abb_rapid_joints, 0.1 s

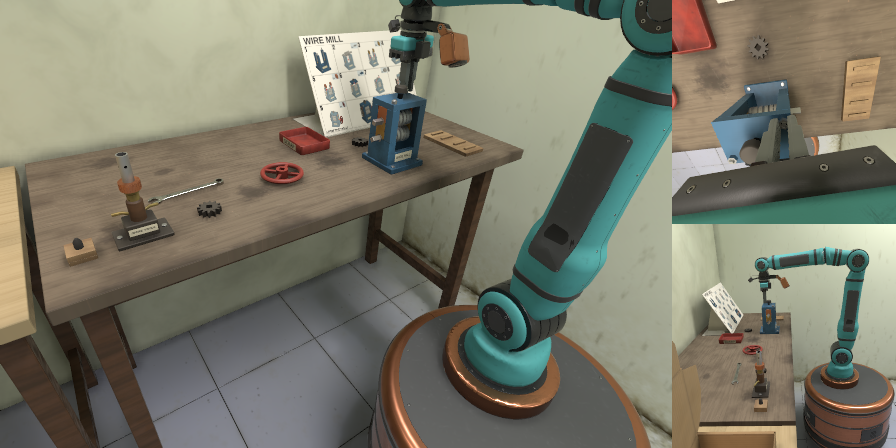R joints -17 -9 106 0 83 167, 540 148 991, 0 0 -100, 50 -87 0, 12. Base. Camera -460 533 1257, 81 -18 -55, -18 -98 4
MoveAbsJ [-17.2,-9.1,105.7,-0.1,83.4,167.1], vmax, fine, tool0;
g_MoveTo 11.8;
Set_base [0.0,0.0,0.0];

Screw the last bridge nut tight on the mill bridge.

MoveAbsJ [-17.1,-9.0,105.5,-0.1,83.5,167.3], vmax, fine, tool0;
g_MoveTo 0.0;
Set_base [0.1,0.0,0.0];
